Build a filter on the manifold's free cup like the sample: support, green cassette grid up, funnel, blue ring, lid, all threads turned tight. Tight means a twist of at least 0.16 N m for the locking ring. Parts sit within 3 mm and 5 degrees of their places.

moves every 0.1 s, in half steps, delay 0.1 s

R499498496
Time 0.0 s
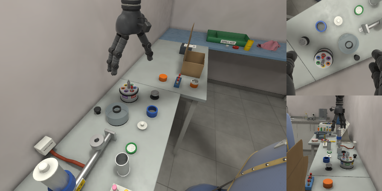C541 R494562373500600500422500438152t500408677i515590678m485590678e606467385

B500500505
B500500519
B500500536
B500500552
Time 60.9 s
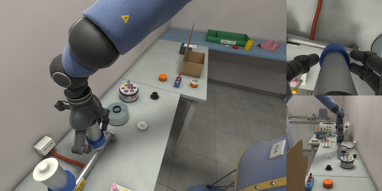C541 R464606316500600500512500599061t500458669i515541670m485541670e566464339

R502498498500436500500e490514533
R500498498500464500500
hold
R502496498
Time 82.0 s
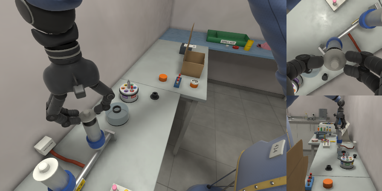C541 R464577316500600500412500453038t500469659i515529660m485530660e562474370

R502510500
R502510500
R500512498
R500510496
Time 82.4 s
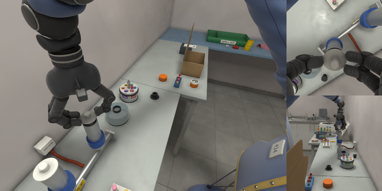C541 R464579316499600500412499453038t500469659i515529660m485530660e562476372

R502510496
R502510498502500502500
R502510498
R502506498
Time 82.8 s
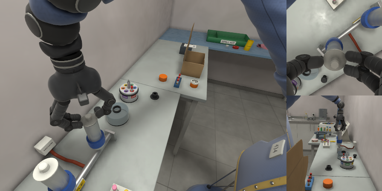C541 R464582316499600501412499453038t500469659i515529660m485530660e561477373

R500502498
R500498498
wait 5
Rt500504498i500497499m500496499
Rt500501500i500499500m500499500
Rt500499500i500501500m500501500
Rt500498500i500502500m500502500
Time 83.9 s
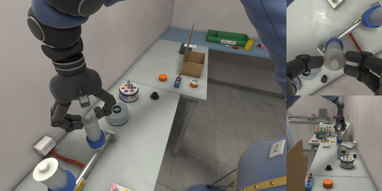C541 R464582316498600501412499453039t500468659i515529660m485530661e560477373

Rt500496500i500504500m500504500
Rt500493504i500510508m500510508
Rt500490512i500516517m500516517
Rt500483516i500516515m500515515
Rt500487513
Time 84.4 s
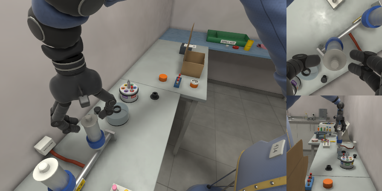C541 R464582316498600501412499453063t500459667i515544673m485544673e560477373

Rt500492506i500504503m500504503
Rt500496502
Rt500500499
hold
